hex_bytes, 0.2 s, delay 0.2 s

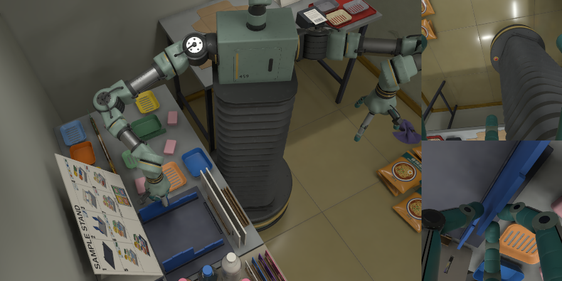R -237 1317 665, 3 100 -7, -47 8 88, 16, tips 0 -19 146, 12 8 146, -12 8 146. L 491 1041 796, 0 100 1, -67 1 -74, 142, tips 0 82 147, 71 -41 147, -71 -41 147. Base. Camera 1419, -3 82 58, 100 4 0

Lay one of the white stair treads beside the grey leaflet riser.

80B7F0727800800800DF6800800800800800800800800800800800800800800800000800800800800800800800800800800800800
